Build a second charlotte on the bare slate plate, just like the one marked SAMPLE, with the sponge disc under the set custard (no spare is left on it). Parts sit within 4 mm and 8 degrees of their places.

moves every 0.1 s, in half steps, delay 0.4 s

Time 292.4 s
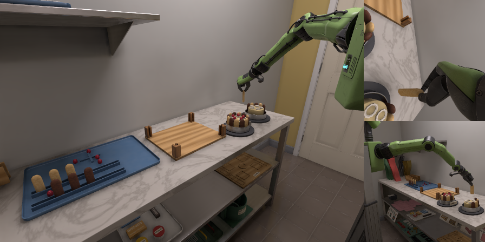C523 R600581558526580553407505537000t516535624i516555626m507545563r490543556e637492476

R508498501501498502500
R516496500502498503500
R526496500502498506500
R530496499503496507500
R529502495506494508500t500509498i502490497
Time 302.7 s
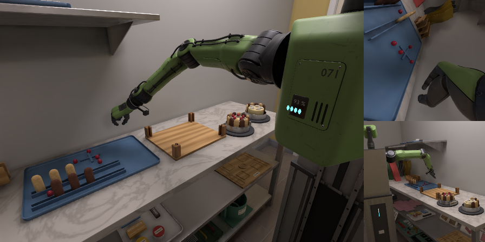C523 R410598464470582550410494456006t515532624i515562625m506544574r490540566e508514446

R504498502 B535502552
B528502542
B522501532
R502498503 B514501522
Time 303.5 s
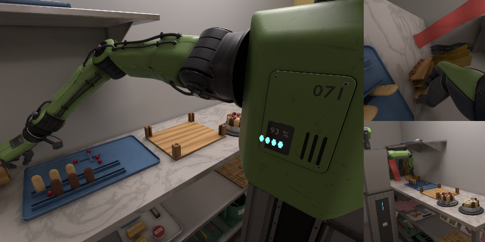C523 R352598384456582538429494429006t515532624i515562625m506544574r490540566e447514395

hold
hold
hold
hold
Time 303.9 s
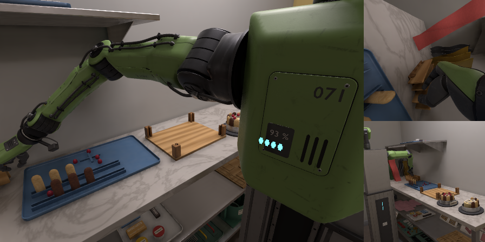C523 R351598383455582537430494429006t515532624i515562625m506544574r490540566e445515393

R503500498500490497500t500497500i500502500 B500500500
R506500495501480494500t500495500i500505500
R511502494502468493500
R517502492502458493500
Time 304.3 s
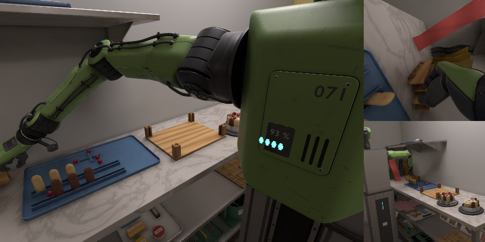C523 R351598382455582537430494429006t515532624i515562625m506544574r490540566e445515393

R525502493502450493500
R532500492502448493500
R538500493501446494500
R543500493500446497500
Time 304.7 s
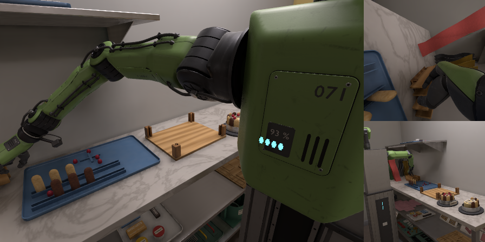C523 R352598380453583530444498417013t515527624i516566625m506544575r490540566e446516393

R547502495502446499500
R553502496500446500500
R556502496500446500500
R559500497498448501500
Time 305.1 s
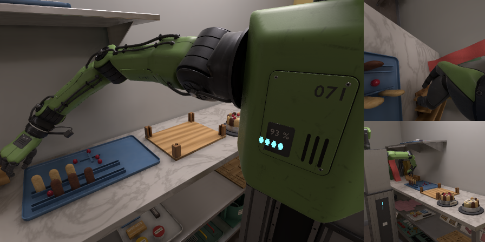C523 R359599378448585511480500402013t515527624i516567625m506544575r490540566e447518395

R562500497498448501500
R563502498500448503500
R554502497498454504500
R544500498497462502500
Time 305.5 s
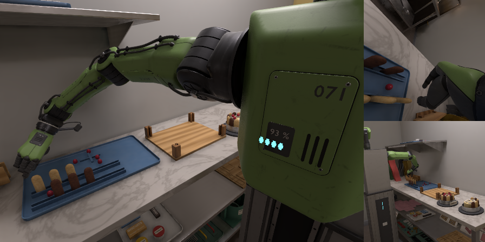C523 R370599377447584490520501402013t515527624i516567625m506544575r490540566e449519396

R533500499498474501500
R520500499500484500500
hold
hold
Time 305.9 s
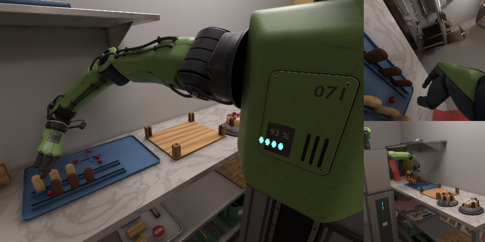C523 R382599376451582470553500415013t515527624i516567625m506544575r490540566e449520396

hold
hold
R506504501
R508510504
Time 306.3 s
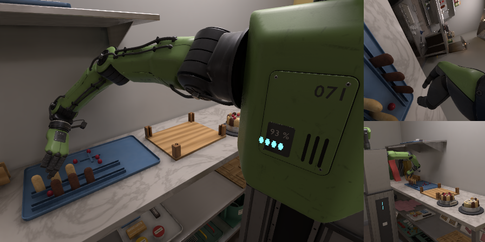C523 R386600376454582465561500421013t515527624i516567625m506544575r490540566e448519396

R509510505
R508508504
hold
R503502500
hold
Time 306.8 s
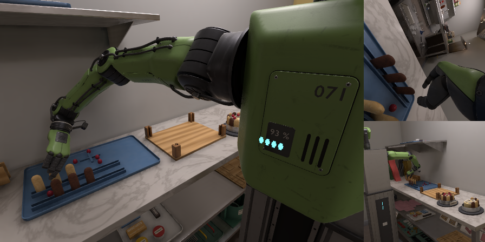C523 R387601376454582465561500421013t515527624i516567625m506544575r490540566e449520396

hold
R500500500
R500510500e500510500
R500524500e500524500
R500532500e500534500
R499528498e499530498
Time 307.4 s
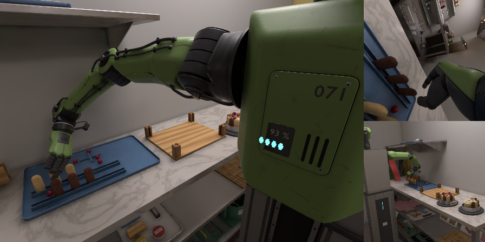C523 R388602377454582465561500421013t515527624i516567625m506544575r490540566e449520397

R499516498e499516498
hold
hold
Rt500503500i500498500
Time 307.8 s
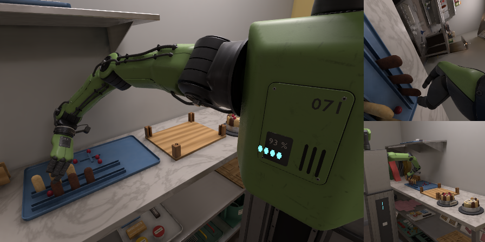C523 R388606377454582465561500421013t515527624i516567625m506544575r490540566e449524397

Rt500505500i500496500
hold
Rt500504500i500496500
Rt500504500i500496500
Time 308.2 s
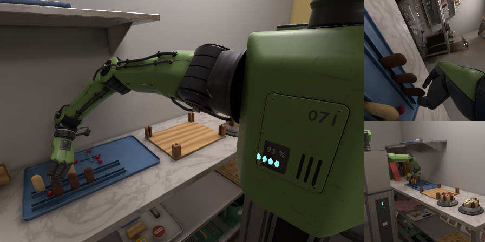C523 R388608376454582465561500421013t515527624i516567625m506544575r490540566e449527397

Ri500496500
Rt500504500i500496500
Rt499504500i500496500
Ri500495500
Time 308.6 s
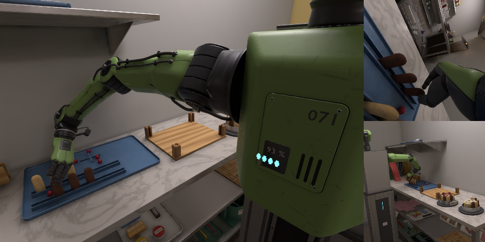C523 R388608376454582465561500421007t515532624i516563625m506544574r490540566e449527397

Rt500502499i500497499
Rt501506497i501493497m500500497r500500498
Rt502510496i502491496r500500497
Rm500500497
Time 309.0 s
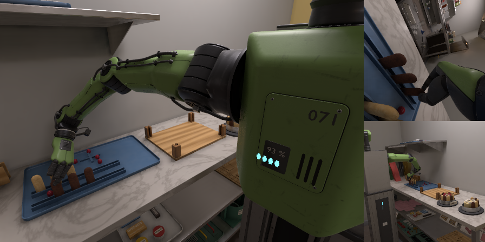C523 R388608376454582465561500421001t515535624i516559626m506544574r490540566e449527397

Rm500500497r500500497
Rm500500497r500500497
Rm500500497
Rm500500497r500500497
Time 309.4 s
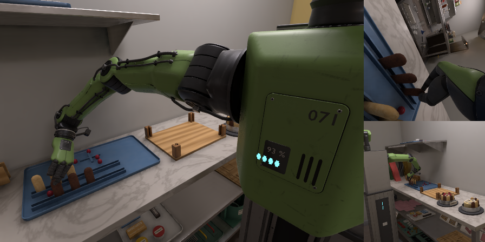C523 R388608376454582465561500421000t515536624i516557625m506544572r490540564e449527397

R500498500
R500492500m500500497r500501497e500492500
R500478500e500478500
R502462499m500500497r500501498e500464500
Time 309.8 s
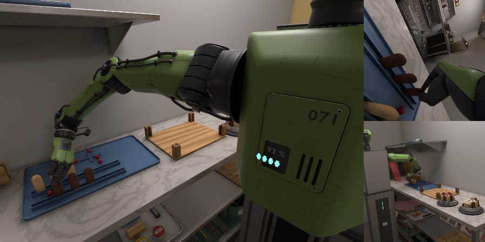C523 R388608376454582465561500421000t515536624i517557625m506544569r490540561e449527397

R502450499e499454498
R502442499e498452497
R502444499m500501498r500501499e499452498
R503452500e500456500
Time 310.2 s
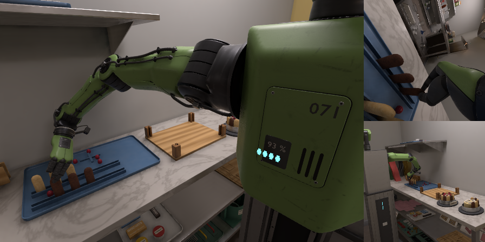C523 R388605377454582465561500421000t515536624i517557625m506544566r490541557e449525397

R504454499e500456500
R504452499e500456500
R503454498e500456500
R502466499e501458502
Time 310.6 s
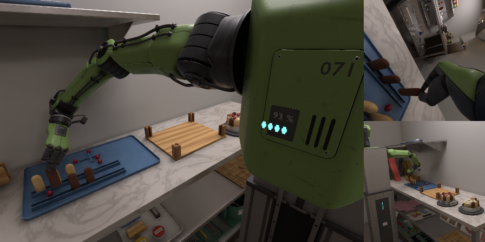C523 R388594376455582465561499421000t515536624i517557625m506545563r490542556e449514396

R502484499
hold
hold
R498498501
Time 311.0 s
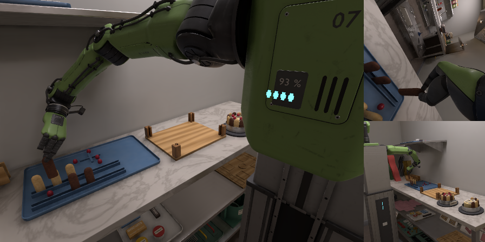C523 R388584376455582465561500421000t515536624i517557625m506545563r490542556e449504397

hold
hold
B498500496
B494500488
